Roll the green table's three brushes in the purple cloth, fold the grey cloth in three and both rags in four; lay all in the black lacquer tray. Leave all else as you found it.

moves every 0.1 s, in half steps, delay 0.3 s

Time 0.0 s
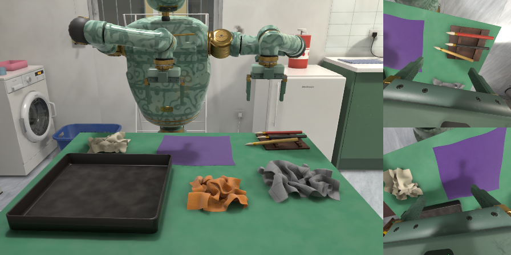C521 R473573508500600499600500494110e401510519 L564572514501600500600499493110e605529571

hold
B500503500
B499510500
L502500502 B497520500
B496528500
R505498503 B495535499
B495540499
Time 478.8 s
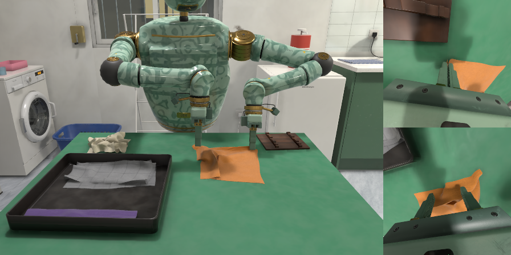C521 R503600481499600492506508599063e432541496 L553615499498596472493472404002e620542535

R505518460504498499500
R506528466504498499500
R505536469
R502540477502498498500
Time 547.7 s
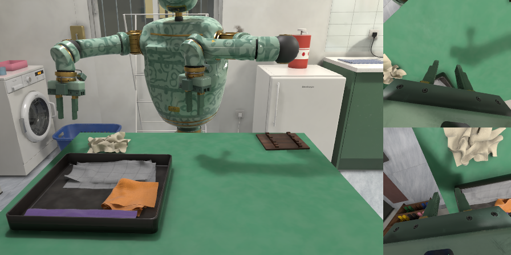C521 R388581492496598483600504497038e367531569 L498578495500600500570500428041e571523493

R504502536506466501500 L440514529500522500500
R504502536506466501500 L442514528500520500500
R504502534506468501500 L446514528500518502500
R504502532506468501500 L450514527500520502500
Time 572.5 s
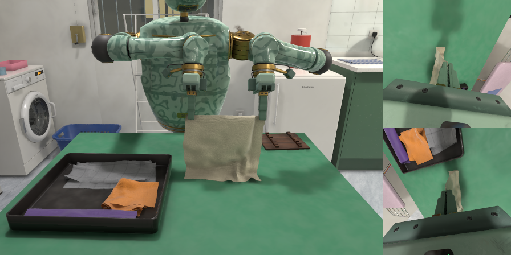C521 R497572462498594467507533594002e427523494 L550572459498594466493466406002e610537517

R502530532504500499500 L502530534504500499500
R502530532506500499500 L502530532506500499500
R502528532506500499500 L501530530506500499500
R502530532506500501500 L504530532506498499500
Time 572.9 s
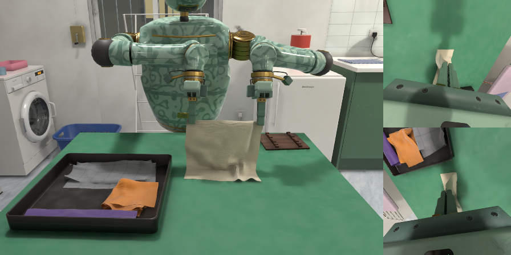C521 R497579470498595469507531595002e427526494 L551579466497595469493469405002e613539521

R501530530506500501500 L503528530506500501500
R501528528508500499500 L501528528508500501500
R501528526510500498500 L501528526510500498500
R500528524512500500500 L502528522512500498500
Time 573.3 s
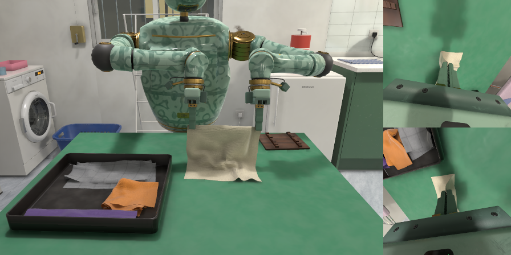C521 R498586477498596473507527596002e427529494 L552586473498596472493472404002e615540524

R501524520514500500500 L501524518514500500500
R502518514516500499500 L500518514516500499500
R500510498518500499500 L500512498518500499500
R497504484518500499500 L499504482518500499500
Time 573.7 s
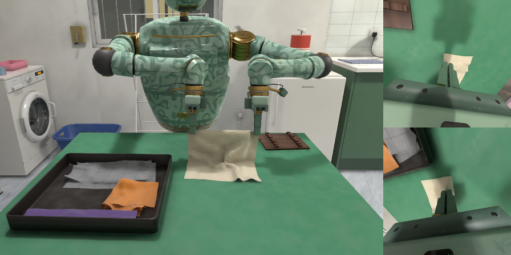C521 R498592482498598480508520598002e427533495 L552593479499598479493479402002e615542526

R497504474518500497500 L497502474518500499500
R498502476516500497500 L498500476516500497500
R498500486 L498498486508500499500
R499498496
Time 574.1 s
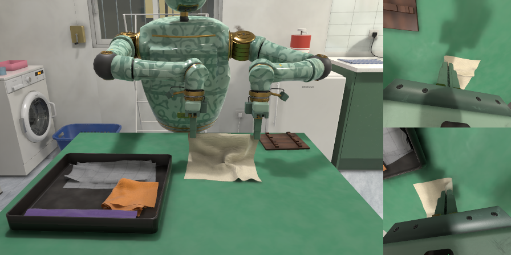C521 R498595482499600493508507599002e427536495 L552596478499600493493493401002e613543522

hold
hold
R499502492504500499500 L498502490504500499500
R497502482508500501500 L499502482506500499500
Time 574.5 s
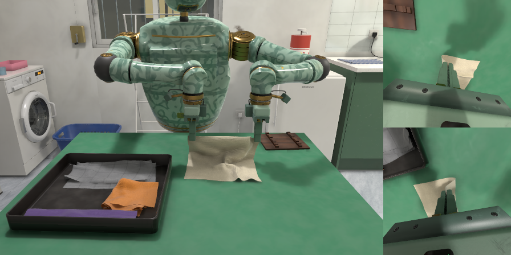C521 R498595478500600500508500600002e427538495 L551596475500600500493500400002e609543518

R498504476508500501500 L498504476508500499500
R499504474508500499500 L495504472510500500500
R499504472510500498500 L495504472510500500500
R497506472510500498500 L497506472508500499500
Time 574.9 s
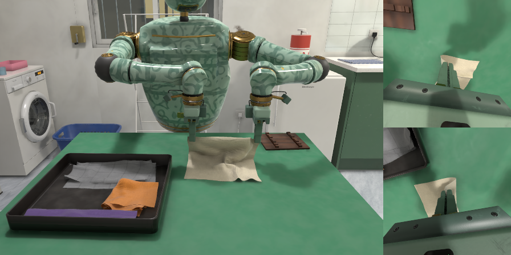C521 R498596476500600503507497600002e428538495 L551596473500600502493502400002e608544516

R497508474508500499500 L497508474508500499500
R498510476506500499500 L497510474508500499500
R498514476506500501500 L498514476506500499500
R498518476506500501500 L498518478504500499500
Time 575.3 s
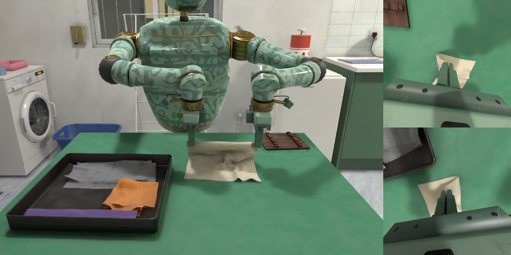C521 R497597470501599511507489599002e431540495 L551598467500599510493510401002e603544510

R499518480504500499500 L499518480504500499500
R499518482 L499518480
R499522484 L499522484
R500526486 L498526486e486524498
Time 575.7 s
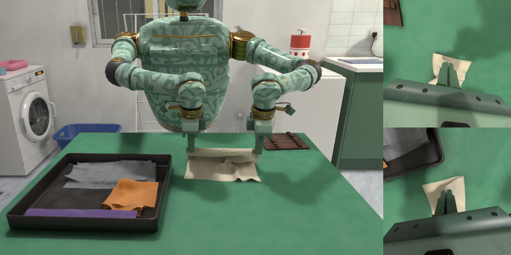C521 R497600464501599517507483598002e436542496 L550601461501599516493516402002e598546506

R500526488496500501500 L500526488496500501500
R498526488 L498528490
R499522492496500501500 L499524492496500501500
R499518494496500499500 L499516492496500499500
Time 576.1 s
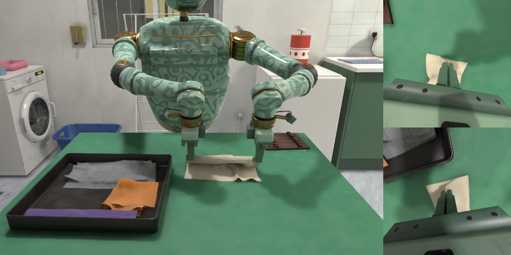C521 R497605461501598517507483598002e440545497 L550606457501599517493517402002e594549504

R499510496 L499508496
L500502500
hold
hold
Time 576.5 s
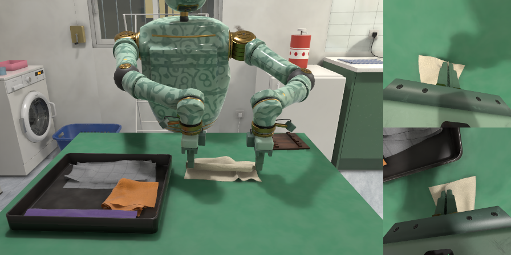C521 R496611458501599514507486599002e442547498 L550611455501599514493514401002e592553505

hold
hold
R500502500498500500500 L498502500498500500500
R500506498496500501500 L498504498496500501500
R500506498496500501500 L498504498496500501500
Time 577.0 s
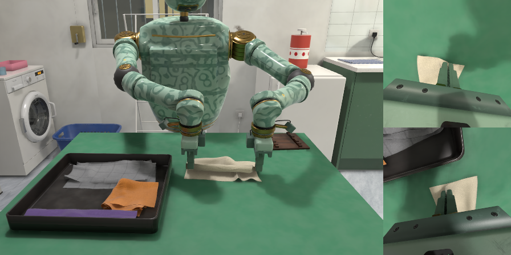C521 R496611458501599514507486599002e442547498 L550612455501599514493514401002e592553505

R500504498494500501510 L497504496494500501510
R499504496492500501508 L497504496492500501508
R499502496490500500506 L499502496490500502509
R499500494486500500500 L499500492486500500500
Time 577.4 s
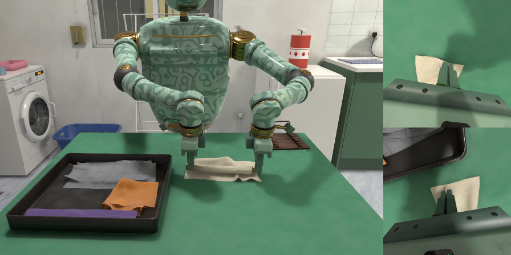C521 R496612458501599511507489599003e442548498 L549613454501599511492511401002e592554505

R499500492486500500509 L498500490484500501510
R500500490488500500500 L498500490488500500500
R500500488490500502500 L500500490490500502500
R498500488494500501500 L498500488
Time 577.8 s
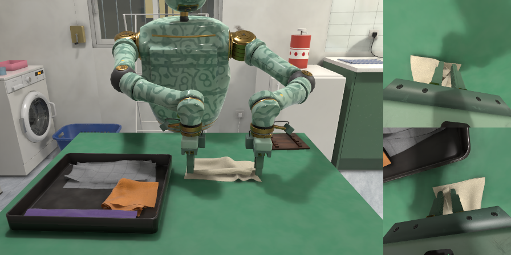C521 R496613456500600503507497600028e439548498 L549613452500600502492502400028e594555507

R498500488496500501503 L500502488496500501500
R500502486 L498502486
R499502484498500500500 L498502486498500500504
R499502484 L499500484
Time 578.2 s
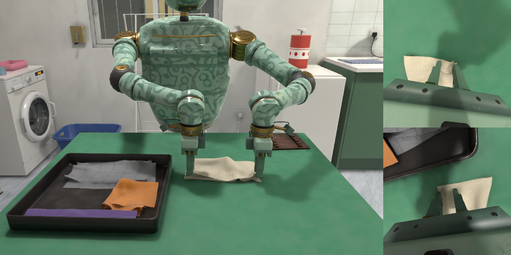C521 R496613453499600496507504600031e438548498 L549614450499600496492496400028e594556508

R497502484 L499500484
R499500484 L499500484
R499500484 L499500484
R499498484 L499500484
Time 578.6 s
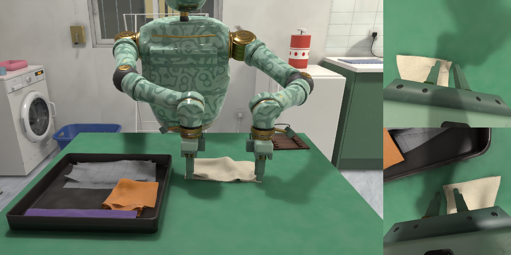C521 R496614450499600496507505600031e441548498 L549614446499600495492495400032e593556507

R499498484 L497500484
R500498486498500498500 L498498486
R500500490 L500498490
hold
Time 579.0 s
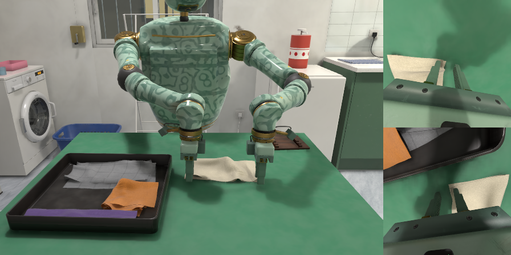C521 R496614446499600496507504600031e445548499 L548615443499600495492495400032e590556505

hold
hold
R498498500
hold
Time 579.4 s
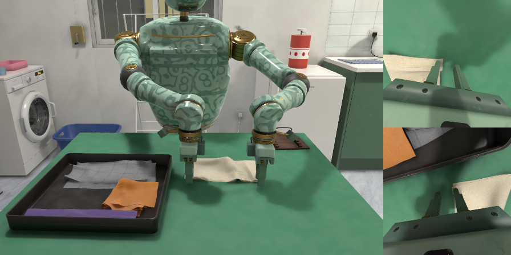C521 R495614444500600495507505600031e447548499 L548615441499600495492495400032e588556504

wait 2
R500482502500504500503 L500486500500496500500
R500466502500508500500 L500472502502492500500
R500458502500510500500 L500464502502488500500
R498458502500514500500 L500466502502486500503
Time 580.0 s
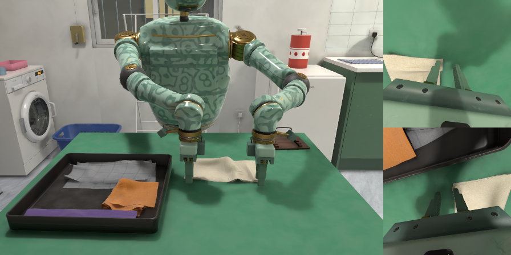C521 R495614444500600495508505600031e446548499 L548615441499600495493495400032e588556504

R495460505500516500500 L501472504502484500500
R489464506500520498500 L501476506502482500500
R479464510498524498503 L499478508502478500500
R470464511498526498500 L500480510502474500500
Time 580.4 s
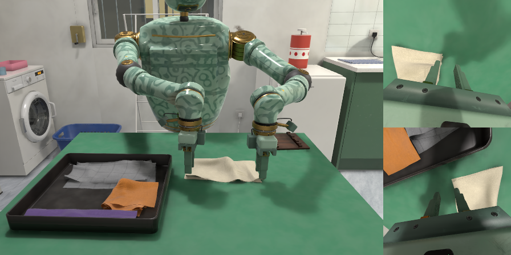C521 R495605444499600494517506598034e444544498 L548607441500600496502496400035e589553503

R462466517498528498500 L498482514502470502500
R456466518496532499500 L499482516502468502503
R451470521496534499500 L499484518502466500500
R449472521497534496500 L499486518502466500500
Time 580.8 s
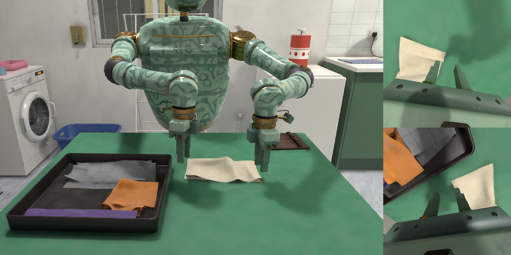C521 R490597446500600493535507593037e435540496 L548603443500600498521498402035e590550502

R447476520497534496500 L499488518502466502500
R449480519495534497503 L499490516502466500500
R453486520496532499500 L499492516502468500500
R454490518498532498500 L499496516500468502500
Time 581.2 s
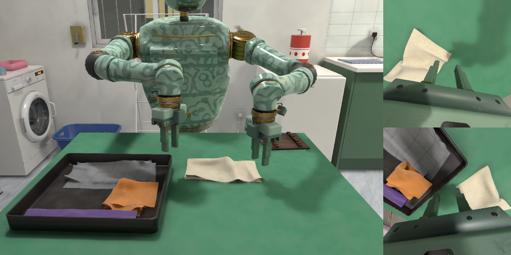C521 R479590451500599489558509581037e420536495 L548600447500600499545499411038e593547503

R456494518497532496500 L499498516500468502500
R456498518497532496500 L501500516502468500503
R454500516495534495500 L499504516502468502500
R454500518495534495503 L499506516500466502500
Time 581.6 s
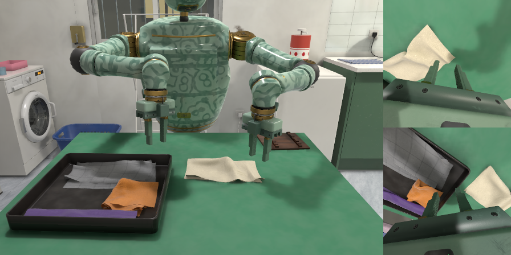C521 R469588455499599486576510564040e408532497 L548599450500600500566500425038e595545504

R455500520497534494500 L499508516500464502500
R454498518497534494500 L499508516502466502500
R454498516495534495500 L497510517502466502500
R456500516495532495500 L497510515500466502500
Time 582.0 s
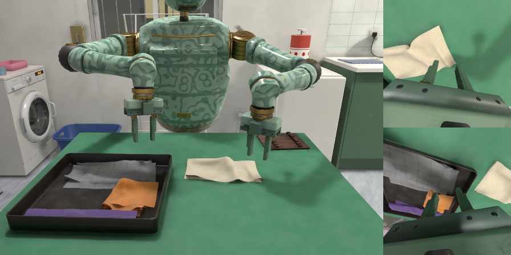C521 R459588458499598482590508542043e397530501 L548600453499600500583501445041e597545506

R458500517495532495500 L499510516500468502500
R462498517497530494500 L500508514500472502500
R466498514497526494500 L500508512500474502500
R470500511497522496503 L498508513500476502500
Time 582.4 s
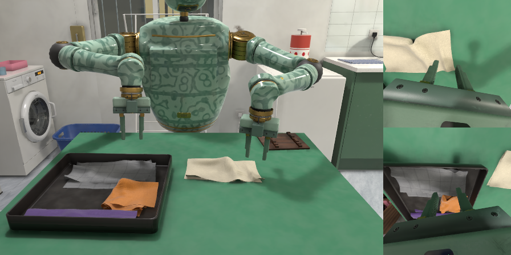C521 R449588462499598479598505517043e387529506 L547603457498600501595503469041e599545507

R473500511497518496500 L498506511500480502500
R481498507497514496500 L499504508500486502500
R489500506 L501502504500492500500
R496500503500502500500
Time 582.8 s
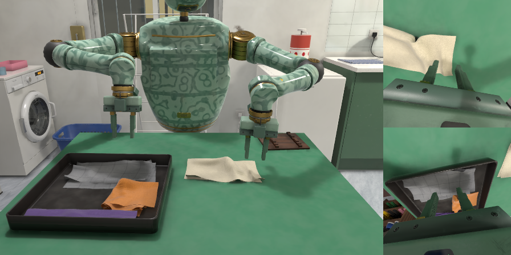C521 R442588465498597477600501498046e380528511 L547604459496600500599504488041e601545509

L500500500
hold
hold
hold
L498516500500498500503
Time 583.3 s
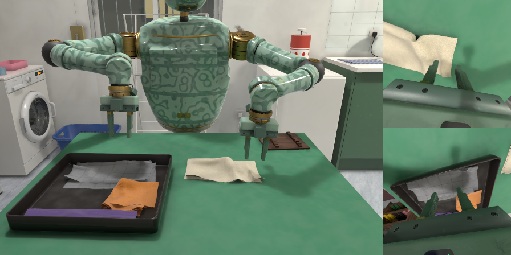C521 R440588465498597476600500493046e377528513 L547605460496600500600504493041e601545509

L496532501500494500500
L498540500500492500500
L500538498500494500500
L500528498
L498518502
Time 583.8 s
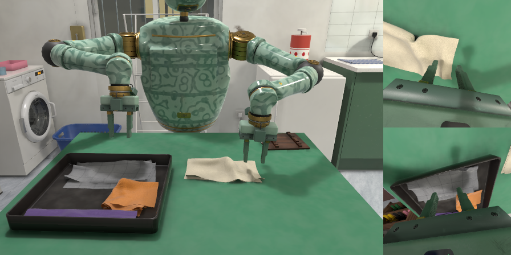C521 R440588465498597476600500493046e377528513 L547609460496600500600504495044e601547509

L498514502
L500512500
L500508500
L500506502500498500496
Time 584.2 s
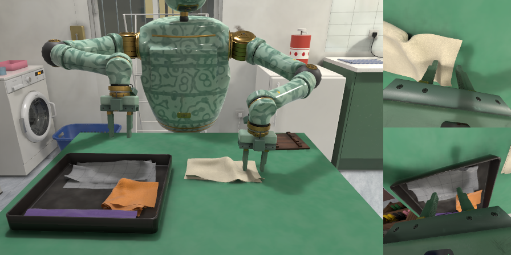C521 R440588465498597476600500493046e377528513 L546615460496600500600504498044e599550509

hold
L496506501500500500494
hold
L492504501500500502496
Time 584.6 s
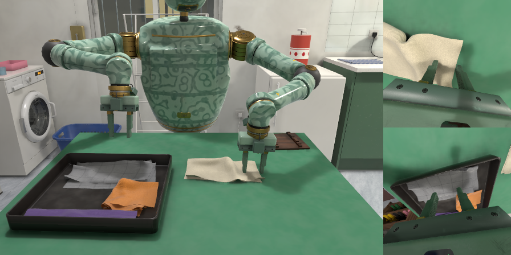C521 R440587466498597476600500493046e378528513 L547617460496600500600504498042e599551510

L492504503
L492504501500500500497
L490504502
L492506503500500500496
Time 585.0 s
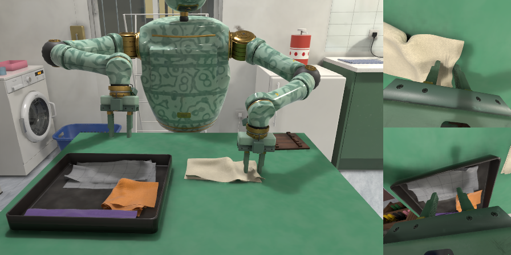C521 R440588466498597476600500493046e378528513 L546617459497600500600503498033e599551509

L494506503
L494506503
hold
hold
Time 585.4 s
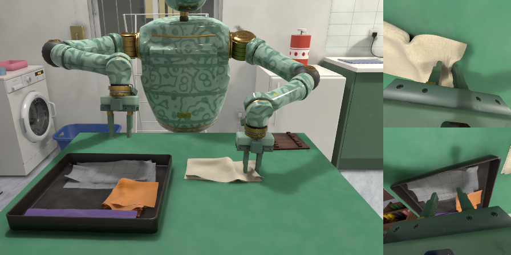C521 R440587466498597476600500493046e377528513 L545617459497600500600503498027e598551509

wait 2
L494506503502500500495
L492506503502500498490
L494506501
L496506501500500500497
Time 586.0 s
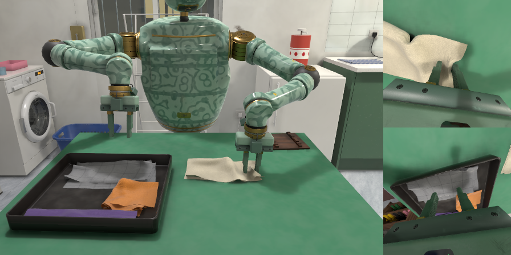C521 R440587466498597476600500493046e378528513 L545617459497600500600503498026e598551509

L494506501
L494506501500500500497
L494506501
L494506503500500498497
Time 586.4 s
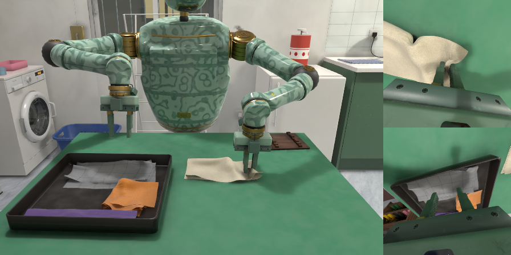C521 R440587466498597476600500493046e377528513 L543617460498600500600502498013e597551508

L492506501
L492506501500500500497
L492506501
L492506501
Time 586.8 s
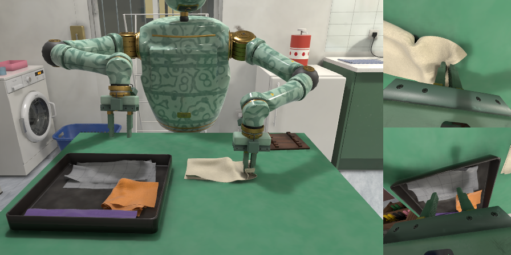C521 R440587466498597476600500493046e378528513 L543617460498600500600502498008e596551507

L490506502
hold
L494506501500500502490
hold
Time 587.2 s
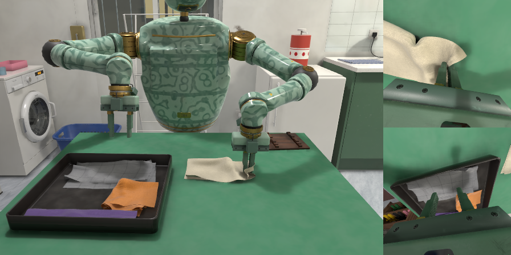C521 R440587466498597476600500493046e378528513 L542617460499600500600501498006e596551507

hold
hold
L494492501
L492478501
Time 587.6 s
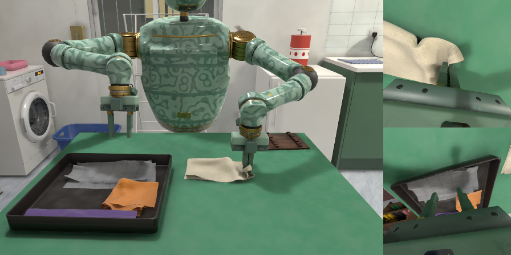C521 R440587466498597476600500493046e377528513 L542617460499600500600501498003e596551507

L494466501
L494462503
L492466501502502498500
L488470502
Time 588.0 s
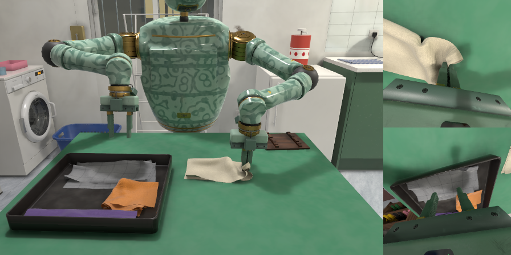C521 R440588465498597476600500493046e377528513 L540614460498600500600502498002e596550506

L482470501499500496500
L480472503499502494500
L478476504501502494500
L474480504501502496500
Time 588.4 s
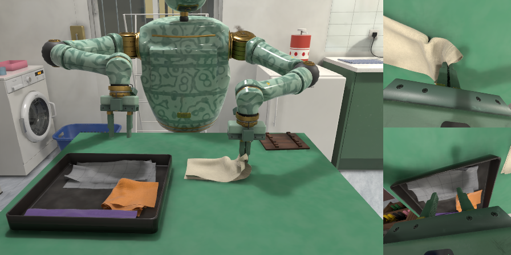C521 R440588465498597476600500493046e377528513 L538607460499600500600501498002e595546505

L474482503499502494500
L472482503499504494500
L468484506501504494500
L467486506501502494500
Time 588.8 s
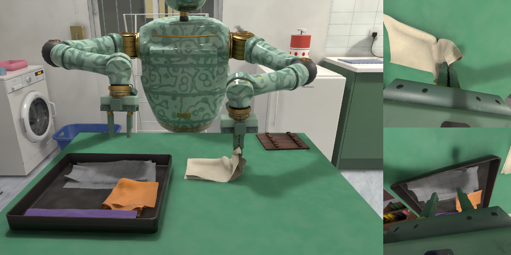C521 R440588465498597476600500493046e377528513 L533602461503600500600497496002e592543501

L465490506499502494500
L466492504499504494500
L466498504499504494500
L466502504499502494500
